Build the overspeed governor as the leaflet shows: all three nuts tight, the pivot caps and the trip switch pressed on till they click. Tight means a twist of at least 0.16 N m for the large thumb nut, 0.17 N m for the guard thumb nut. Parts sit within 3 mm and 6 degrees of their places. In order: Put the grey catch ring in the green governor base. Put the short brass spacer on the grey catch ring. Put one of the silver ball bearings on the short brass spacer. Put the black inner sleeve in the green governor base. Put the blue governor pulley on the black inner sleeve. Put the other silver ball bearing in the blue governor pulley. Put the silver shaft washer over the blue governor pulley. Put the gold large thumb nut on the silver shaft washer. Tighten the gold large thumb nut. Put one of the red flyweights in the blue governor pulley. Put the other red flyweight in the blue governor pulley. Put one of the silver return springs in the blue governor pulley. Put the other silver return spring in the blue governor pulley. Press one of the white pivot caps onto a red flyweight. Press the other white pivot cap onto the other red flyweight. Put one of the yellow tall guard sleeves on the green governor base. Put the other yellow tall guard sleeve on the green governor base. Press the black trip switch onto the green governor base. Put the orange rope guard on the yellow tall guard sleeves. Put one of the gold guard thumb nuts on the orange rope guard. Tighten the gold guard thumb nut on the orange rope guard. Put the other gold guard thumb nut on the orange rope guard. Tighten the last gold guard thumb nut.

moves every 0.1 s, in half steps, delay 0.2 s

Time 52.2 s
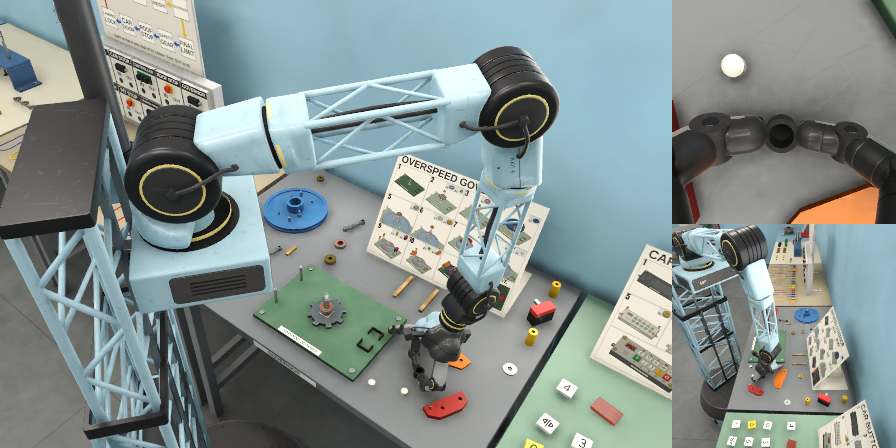C541 R547783446467594493478499598019t500476657i530619662m500518659r470623659e564603442

Ri500492505
Ri500492505m500489495r500492506
R499502497i500492505
R499500497i500492505
R499494497i500492505r500492506
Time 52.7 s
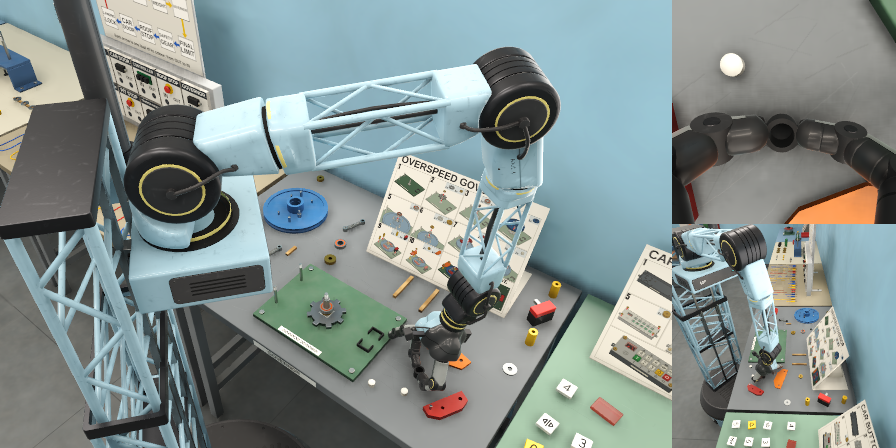C541 R547783447466594494478499598018t500477657i530608669m500518660r470620660e564603441

R498486499
R491472505496502498500i500495502r500492506
R484460512498504499500r500492505
R464450528500508500500i500498501r500492505
R445448544503510499500i500496501r500492505
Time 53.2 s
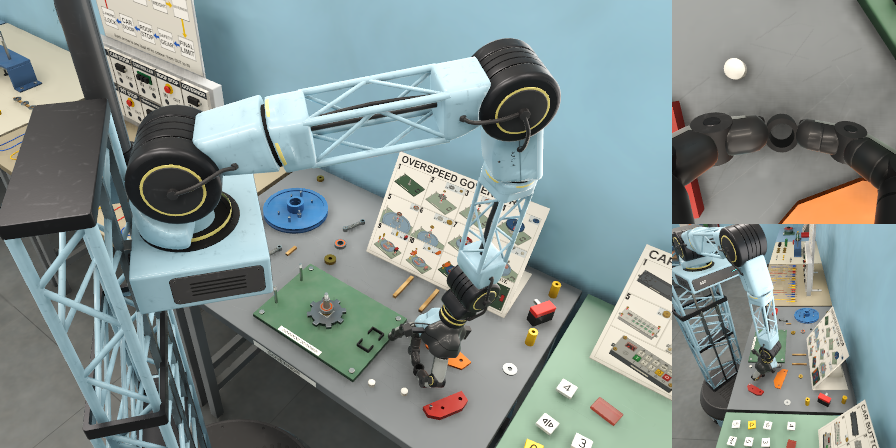C541 R546779447467594493479500598018t500477657i530599675m500518660r470612667e564600442

R426454557503514499500r500492505
R417460564502516501500i500497501r500492505
R415466567500516500500r500492504
R414470569500516500500
R414474571501514503500
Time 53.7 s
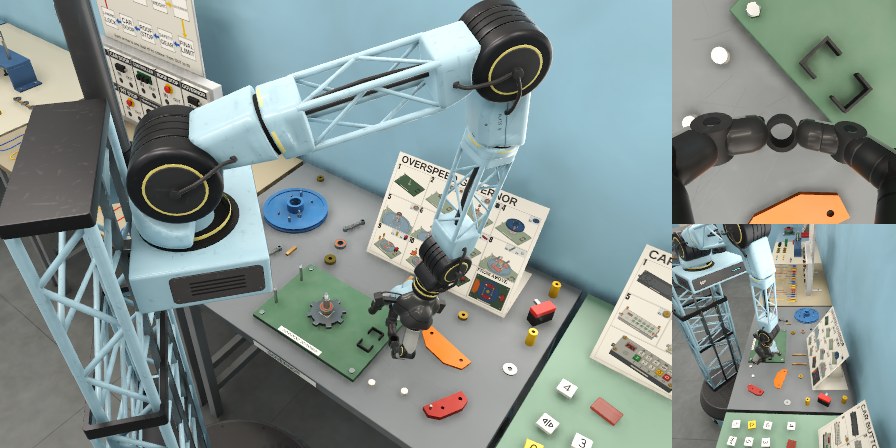C541 R530767459467594498490499599018t500477657i530594676m500518660r470600674e560588449

R412474568501514503500r500498501
R413474566501516503500
R412474568499516502500
R418480566499514502500
R425486561499512502500
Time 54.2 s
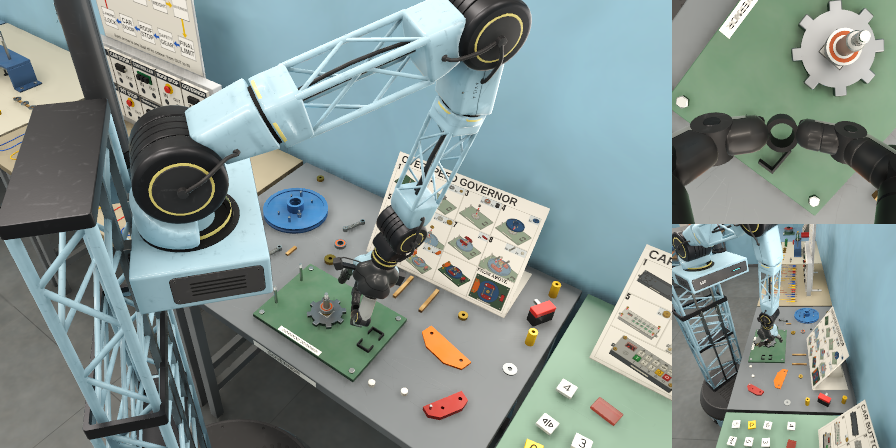C541 R508761477467594502504499600018t500477657i530594676m500518660r470595676e554583464

R443494545502510501500
R458500530502508501500
R478502514
R490502507
hold
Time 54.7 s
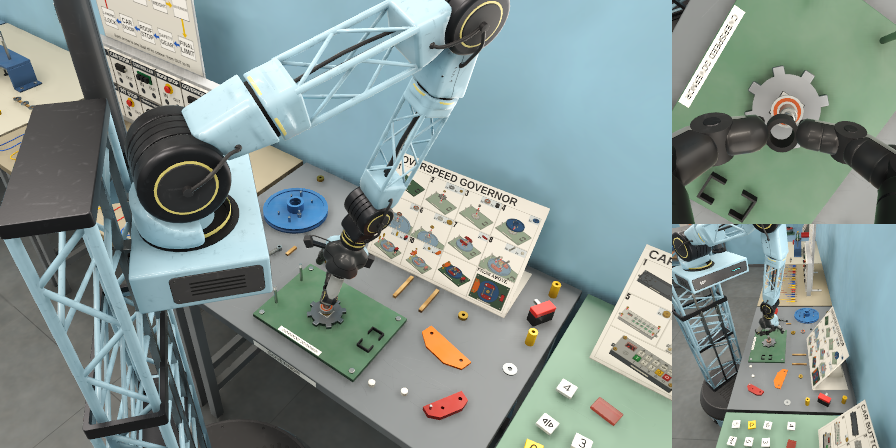C541 R493758488467594504513500599018t500477657i530594676m500518660r470595676e549582477

hold
hold
R501508503
R502516505502500496500
R500526504
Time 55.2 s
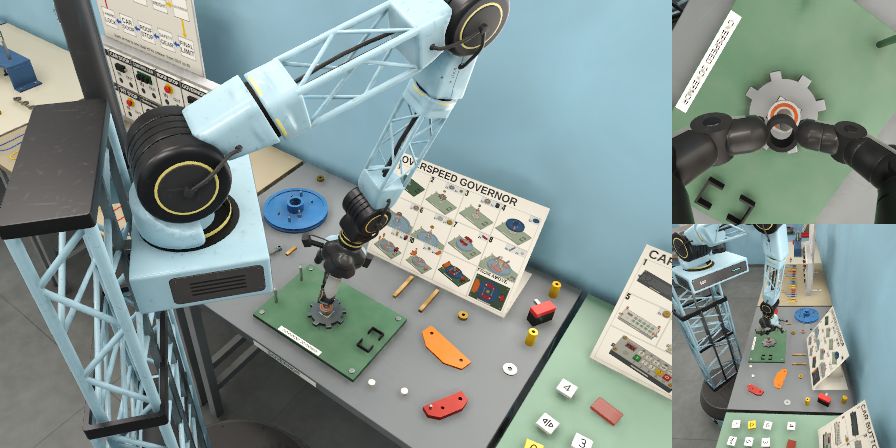C541 R493759489466594505513500599018t500477657i530594676m500518660r470595676e549583477

R499528502
R501528498
R501520498
R499512497
R500504500
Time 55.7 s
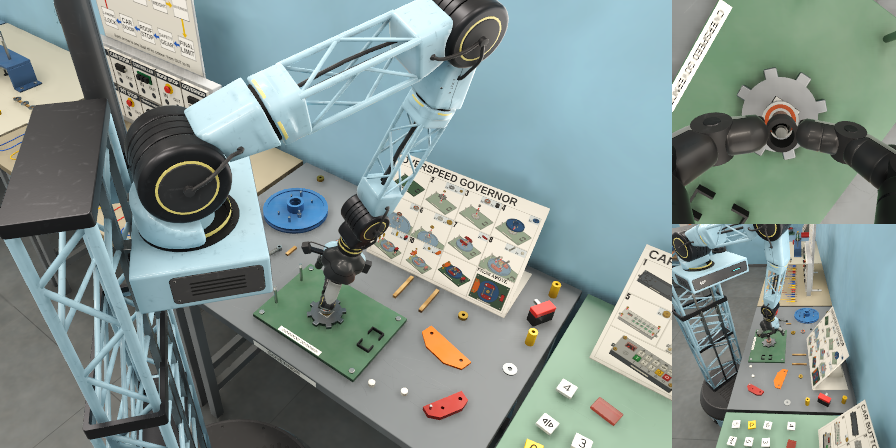C541 R493765490468594505513499599018t500477657i530594676m500518660r470595676e550589479

hold
hold
R500514500
R500528500
R500534500
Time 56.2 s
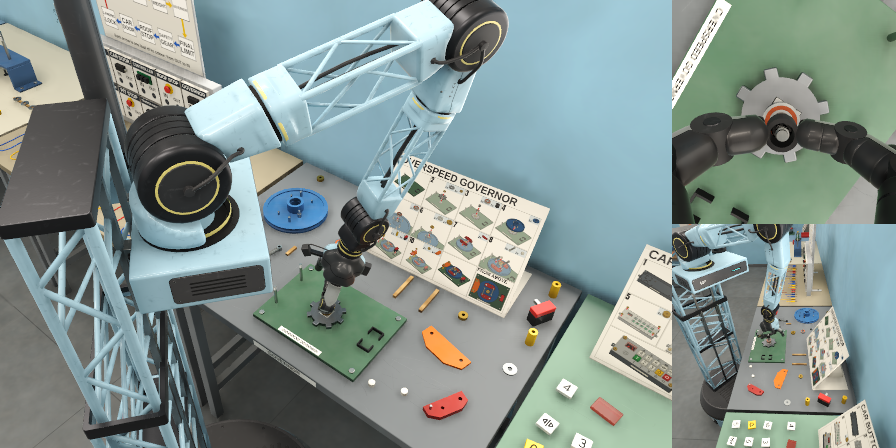C541 R493766490468595505513499599018t500477657i530594676m500518660r470595676e551591479

R501526498
R501514498
hold
R500500500
hold
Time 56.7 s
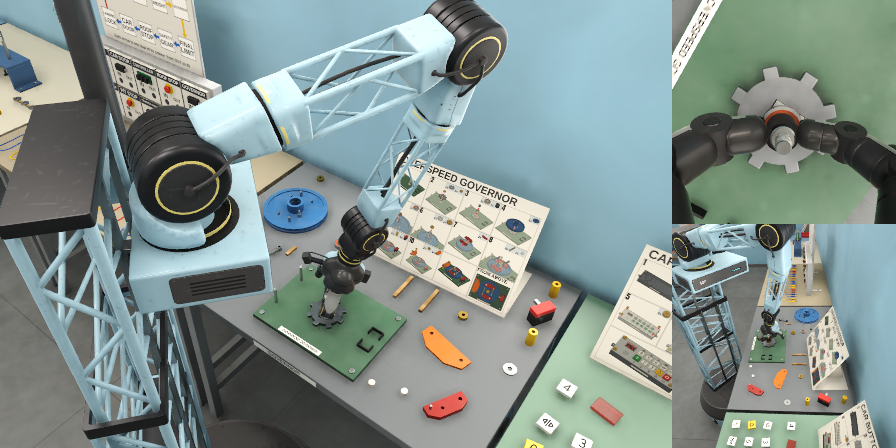C541 R493772490468594505513499599018t500477657i530594676m500518660r470595676e552597480

hold
Rt500503501i500502499m500491498r500501499
Rt500490512i500510495m500508511r500509495
Rt500465521i500517491m500539521r500517491
Rt500439517i500522487m500559518r500526484
Rt500442507i500516489m500556507r500519487
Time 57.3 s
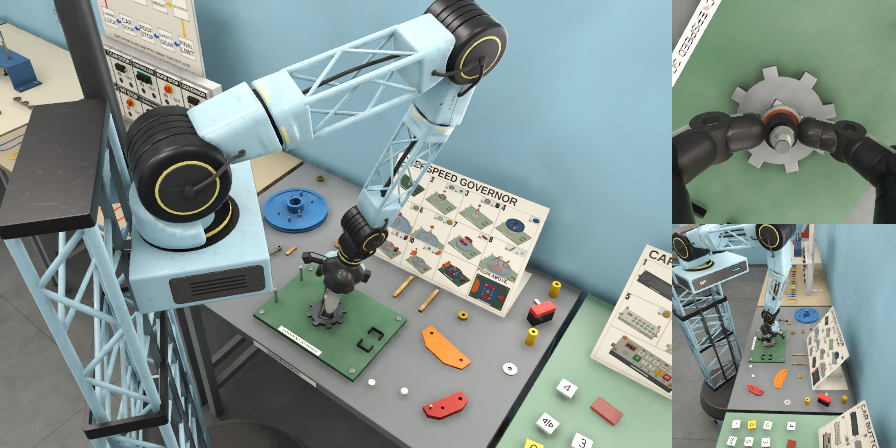C541 R493772490468595505513499599027t500472664i530600674m500522667r470599674e552597480

Ri500514489m500533498r500512491
Rm500518496r500505496
Rm500509497r500505496
Rt500498499
R497492501500502500500t500501499m500497499
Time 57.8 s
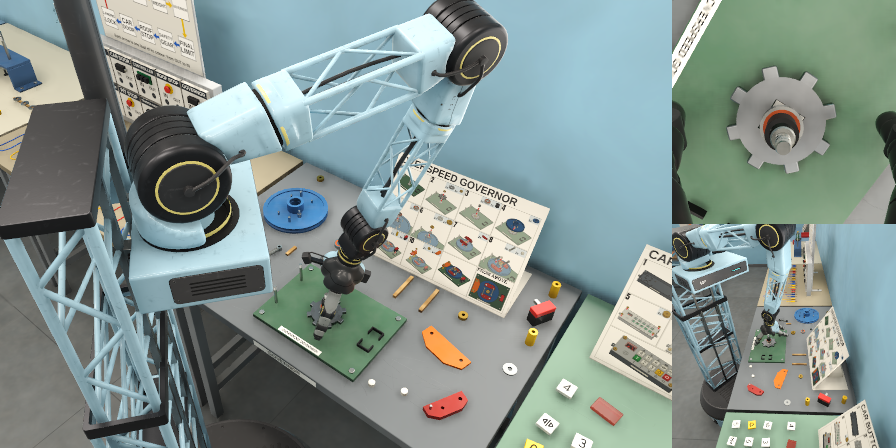C541 R493772490468595505513499599152t500410677i530623658m500587679r470623659e552597480

R493478506498504499500t500505499m500492500
R484468517496512498500t500508499m500490500
R472466533493520497500t500510500m500490500
R465470548491526496500t500510500m500490500
R468472562489530495500t500509500m500489500
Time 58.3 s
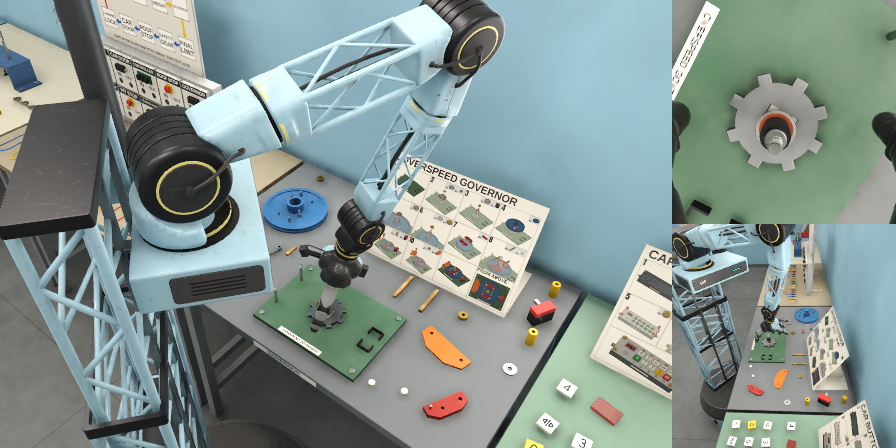C541 R491768492469595506519500598140t500416676i530624657m500580678r470625657e550594482

R473476571489530495500t500507500m500489500
R476476577490530493500t500506500m500489500
R478480578492528494500t500506500m500489500
R479480581492528494500t500507499m500489500
R480484579494528495500t500508499m500489500
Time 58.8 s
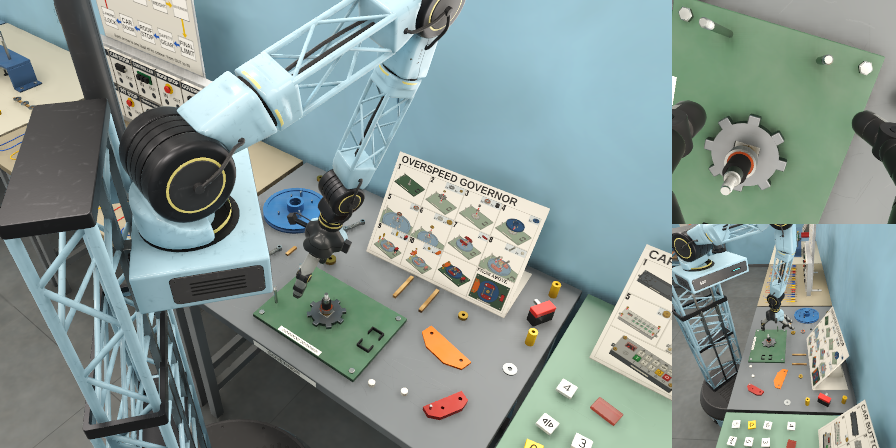C541 R484761508475597504544508590112t500428676i530624657m500563678r470625657e537585499

R479486581494528495500t500509499m500488500
R482492580494530493500t500509500m500488500
R484496580494530493500t500509500m500490500
R484500580494528493500t500510500m500495500
R484504580494526493500t500510500m500497500
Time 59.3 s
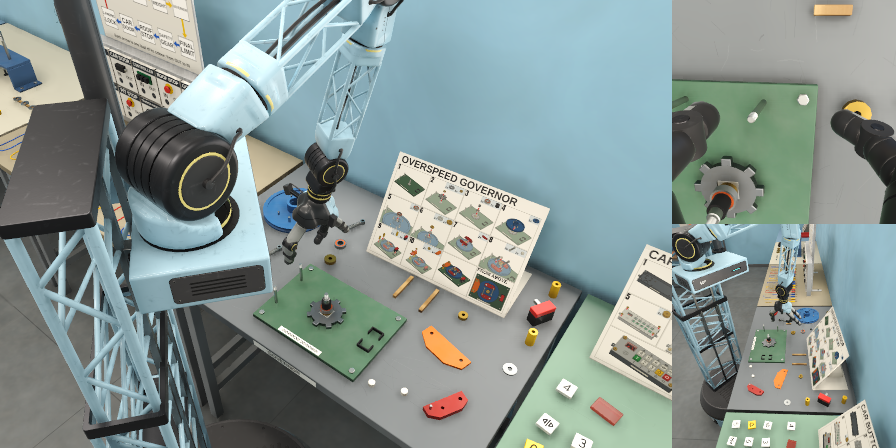C541 R479758528480598503565511575084t500439676i530624657m500546678r470625657e518578515

R484506580494526493500t500509500m500498500
R484508580494528493500t500510500
R486508581496528494500t500502500m500495499r500499500e384506558
R486510581497528492500t500509499i500495504m500483497r500496503e380512553
R486510581497528492500t500502500i500501500m500501500r500501499e375518549
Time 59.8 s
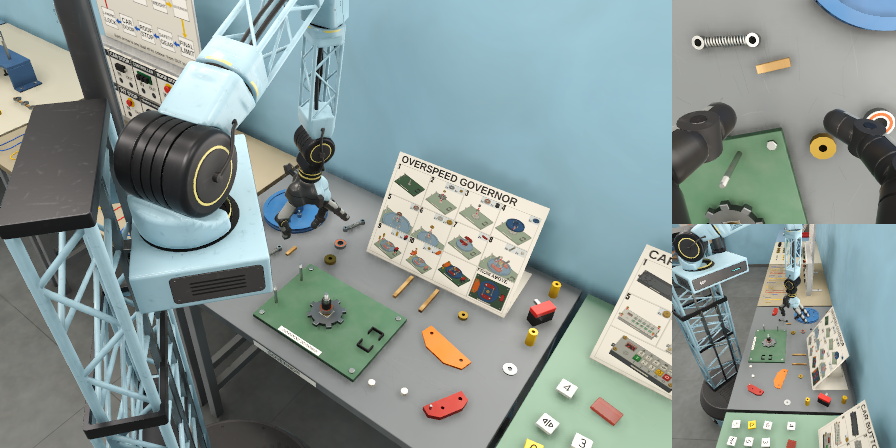C541 R476760548486599501582511556066t500452676i530624657m500541678r470625657e493577531

R485510579497528492500m500502501r500502499e368520544
R485508579497526492500t500501500m500509501
R484508580497526492500
R484510580500528491500t500502500m500503500
R484508580500528491500
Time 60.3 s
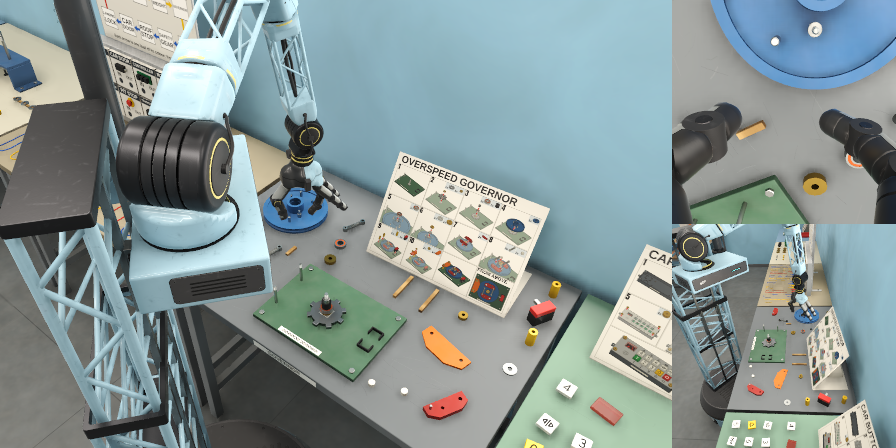C541 R472763568492600501594508534061t500455676i530624657m500539678r470625657e461582543

R484506576500526491500
R484502576499524493500
R487506564499522493500
R492512547501516494500
R495512526502510496500
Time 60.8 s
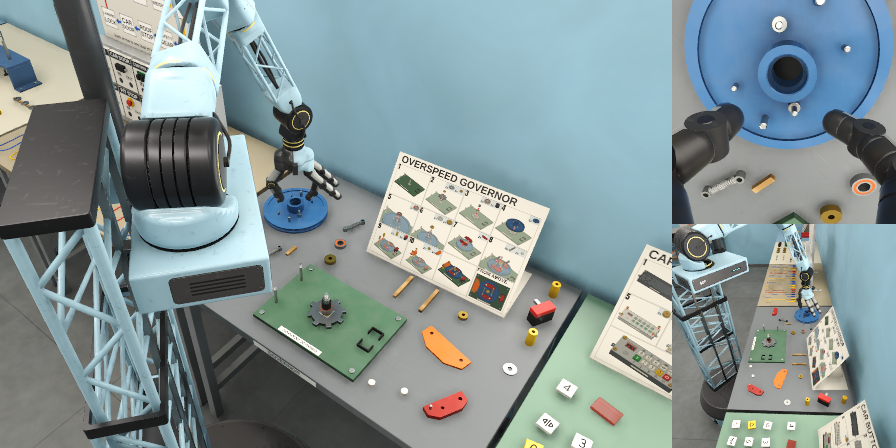C541 R469765588498600500599502510061t500457676i530624657m500541678r470625657e434592548

hold
R502500501
hold
hold
R503512499e495514502
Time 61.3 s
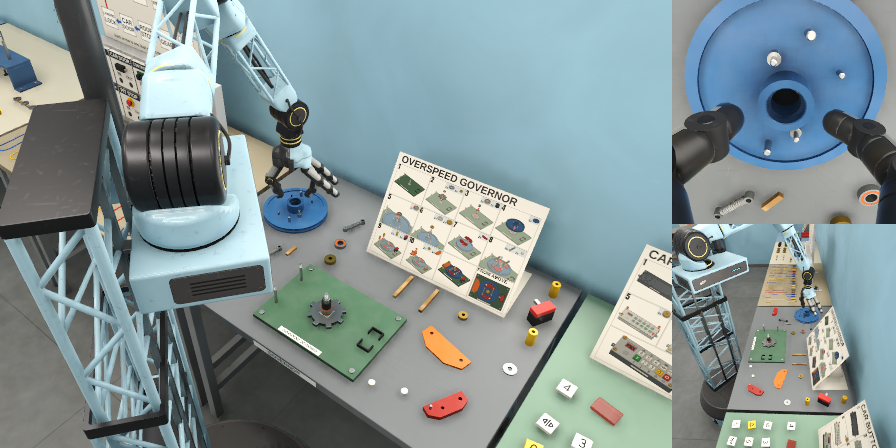C541 R468767593500600500600500504061t500457676i530624657m500541678r470625657e428598548

R505524498e498528505
R503536497e504532506
R503534499e510530507
R500528500e505524504
R501520498e505520504
